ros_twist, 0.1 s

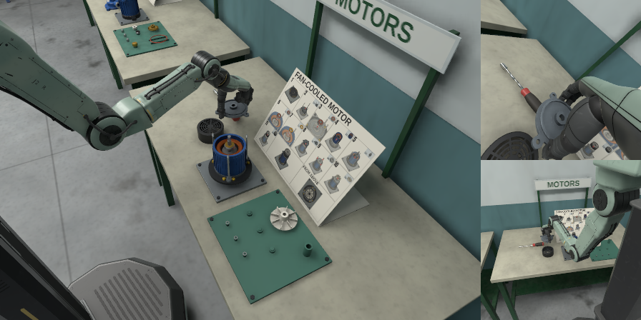R 711 34 98, 1 0 -100, 100 4 1, 96, tips 19 -2 149, 31 113 150, 8 113 150, -13 52 68. Base. Camera 77 -704 835, 46 51 -72, 74 -67 0

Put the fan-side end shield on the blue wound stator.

twist: {linear: {x: -0.122, y: -0.122, z: 0.127}, angular: {x: 0.00, y: -0.01, z: -0.69}}
gripper: {position: 0.082}
thumb: {thumb_x: 0.000, thumb_y: 0.000, thumb_z: 0.000}
index: {index_x: 0.000, index_y: 0.000, index_z: 0.000}
middle: {middle_x: 0.000, middle_y: 0.000, middle_z: 0.000}
ring: {ring_x: 0.000, ring_y: 0.000, ring_z: 0.000}
cmd_vel: {linear: {x: 0.000, y: 0.000}, angular: {z: 0.00}}
